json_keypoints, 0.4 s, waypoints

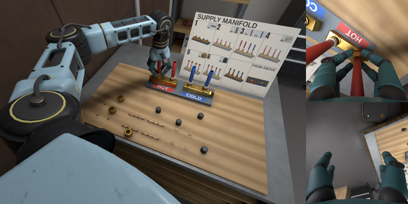R 447 -320 360, 0 0 -100, 0 100 0, 112, tips 19 -66 131, 19 66 131, -19 66 131, -19 -66 131. L 511 401 92, 0 0 -100, -84 55 0, 16, tips 19 16 131, 19 -16 131, -19 -16 131, -19 16 131. Base. Head 44 53. Camera 107 52 560, 43 42 -80, 69 -72 0
{"right": {"points": [447.2, -319.9, 480.1, 446.9, -385.9, 360.1, 446.9, -254.2, 360.0], "thumb": [18.6, -65.9, 131.1], "index": [18.6, 65.8, 131.2], "middle": [-18.6, 65.8, 131.2], "ring": [-18.6, -65.8, 131.2]}, "left": {"points": [511.4, 401.0, 212.2, 495.6, 410.6, 92.2, 526.0, 390.6, 92.1], "thumb": [19.0, 16.3, 131.2], "index": [18.6, -16.3, 130.9], "middle": [-18.6, -16.2, 131.3], "ring": [-18.6, 15.9, 131.1]}, "base": [0.0, 0.0, 0.000], "head": [0.763, 0.922]}

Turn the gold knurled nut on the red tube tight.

{"right": {"points": [447.1, -320.0, 480.0, 446.9, -386.0, 360.1, 446.9, -254.3, 359.9], "thumb": [18.6, -65.8, 131.2], "index": [18.6, 65.7, 131.2], "middle": [-18.6, 65.7, 131.2], "ring": [-18.6, -65.7, 131.2]}, "left": {"points": [511.8, 400.8, 211.5, 502.9, 406.0, 91.5, 519.3, 394.6, 91.5], "thumb": [19.0, 7.8, 131.3], "index": [18.6, -10.3, 130.9], "middle": [-18.6, -7.2, 131.4], "ring": [-18.6, 11.1, 130.8]}, "base": [0.0, 0.1, 0.000]}
